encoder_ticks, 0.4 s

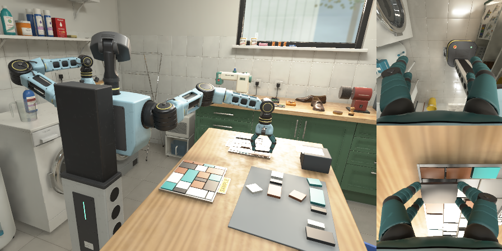R joints 103 11 102 70 73 78 11, 421 -624 35, 0 -4 -100, 0 100 -4, 65, tips 19 -40 131, 19 41 131, -19 41 131, -19 -40 131. L joints 35 121 -9 128 -52 95 -62, 301 349 200, -1 1 -100, 0 -100 -1, 112, tips 19 66 131, 19 -66 131, -19 -66 131, -19 66 131. Torso joints 637. Base. Camera -748 -644 522, 89 32 -32, 35 -94 3
3224,2177,3209,2848,2874,2937,2172,65,19,-40,131,19,41,131,-19,41,131,-19,-40,131,2444,3425,1940,3501,1451,3134,1337,112,19,66,131,19,-66,131,-19,-66,131,-19,66,131,637,0,0,2048

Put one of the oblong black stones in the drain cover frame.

3211,2189,3217,2832,2877,2936,2183,50,19,-32,130,19,27,130,-19,27,130,-19,-27,130,2444,3425,1939,3501,1451,3134,1337,112,19,66,131,19,-66,131,-19,-66,131,-19,66,131,637,0,0,2048
